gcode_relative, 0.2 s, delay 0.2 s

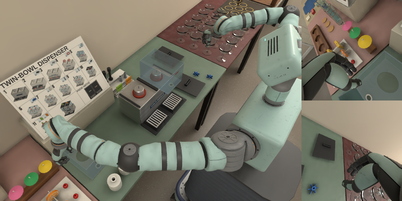R 481 -380 1042, 0 0 -100, 82 -57 0, 20, tips 12 23 104, 17 56 105, 3 56 105. L 570 550 961, 3 -39 -92, 9 -92 39, 20, tips 12 -23 105, 18 -55 105, 3 -56 105. Base. Camera 65 618 1807, 40 -48 -78, -76 -64 1

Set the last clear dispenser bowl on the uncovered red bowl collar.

T2 G91 G1 X0.8 Y0.2 Z-20.7 A0.0 B0.0 C0.0 S19.4
